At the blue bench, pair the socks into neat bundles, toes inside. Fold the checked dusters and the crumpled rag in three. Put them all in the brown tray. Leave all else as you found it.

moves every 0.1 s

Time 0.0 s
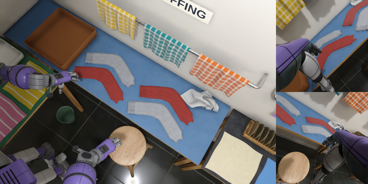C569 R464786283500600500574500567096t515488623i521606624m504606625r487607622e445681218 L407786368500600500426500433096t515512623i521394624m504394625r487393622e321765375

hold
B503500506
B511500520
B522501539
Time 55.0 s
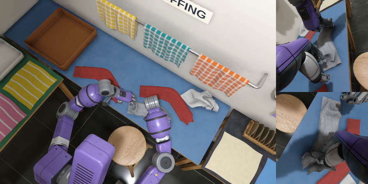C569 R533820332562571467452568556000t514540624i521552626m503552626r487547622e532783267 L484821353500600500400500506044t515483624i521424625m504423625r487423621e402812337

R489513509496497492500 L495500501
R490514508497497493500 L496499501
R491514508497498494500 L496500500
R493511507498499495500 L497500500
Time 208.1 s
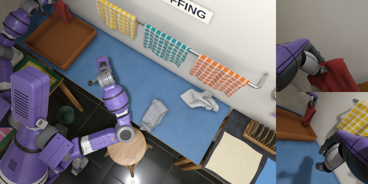C569 R452780393494596526478473594026t515526625i521567625m504568625r488568621e484786305 L375774507521587545464550421002t515463625i521446627m505447628r487452623e313772410

R491498506 L496518509
R495499503 L498510504
hold
R500500500 L500499500
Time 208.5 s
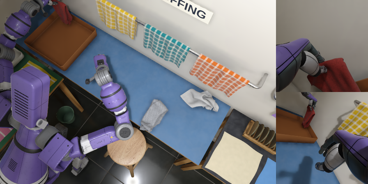C569 R448779395494596527478473594026t515526625i521567625m504568625r488568621e484785307 L373781510521586546464550421002t515463625i521446627m505447628r487452623e313774410

hold
hold
hold
hold
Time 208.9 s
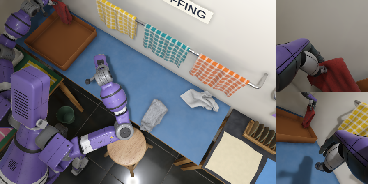C569 R448779395494596527478473594026t515526625i521567625m504568625r488568621e484785307 L373780510521586546464550421002t515463625i521446627m505447628r487452623e313774410

hold
hold
hold
L499503498500500501500
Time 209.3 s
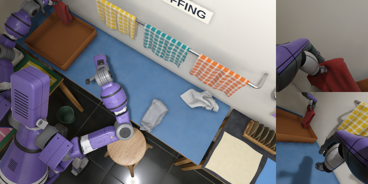C569 R448779395494596527478473594026t515526625i521567625m504568625r488568621e484785307 L373780510521586546464550421002t515463625i521446627m505447628r487452623e314774410

L498506496499500501500
L496510494498500501500
L495512493498501501500
L495513492498501501500
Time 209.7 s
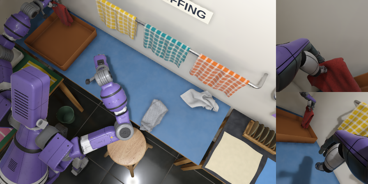C569 R449779395494596527478473594026t515526625i521567625m504568625r488568621e484785307 L372783508520587544464549421002t515463625i521446627m505447628r487452623e310775410

L495512491497501501500
L495511491497501501500
L495511491498501501500e488500496
L495511491498501501500
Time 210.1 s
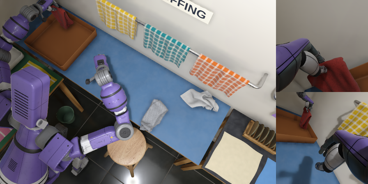C569 R449779395494596527478473594026t515526625i521567625m504568625r488568621e484785307 L370789504519589541461545419002t515463625i521446627m505447628r487452623e306777409

L495511490498501501500
L494512489497500502500
L494510490497500501500
R500499500 L494509490497501501500
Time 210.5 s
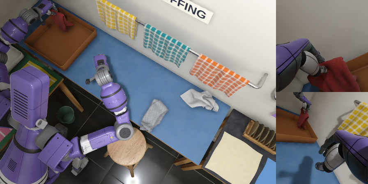C569 R449779395494596527478473594026t515526625i521567625m504568625r488568621e484785307 L367793499518591538460542418002t515463625i521446627m505447628r487452623e301778407

L494510489498501501500
L494510489498500501500
L494510489497500501500
L495510490497501501500
